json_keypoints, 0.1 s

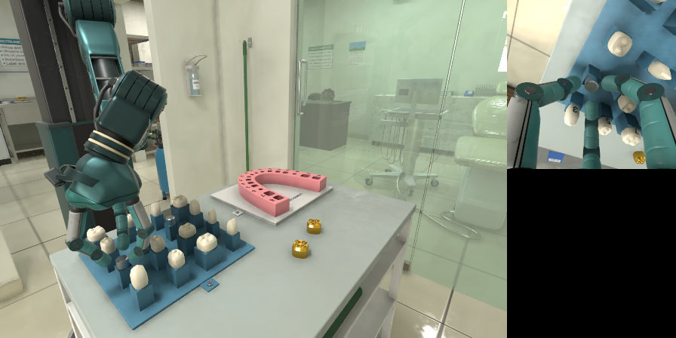R 481 -206 65, 0 0 -100, 9 100 0, 31, tips 0 -24 153, 20 12 152, -20 12 152. Base. Camera 875 -359 321, -58 75 -32, 79 61 -2
{"arm": {"points": [481.2, -206.2, 185.2, 478.9, -231.1, 65.1, 483.6, -180.8, 65.2], "thumb": [0.0, -23.7, 152.5], "index": [20.4, 11.8, 152.3], "middle": [-20.3, 11.7, 152.3]}, "base": [0.0, 0.0, 0.000]}

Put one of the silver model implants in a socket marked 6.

{"arm": {"points": [481.2, -206.3, 172.1, 478.9, -231.6, 52.0, 483.7, -180.4, 52.2], "thumb": [0.0, -23.7, 152.3], "index": [20.8, 12.3, 152.6], "middle": [-20.8, 12.3, 152.6]}}
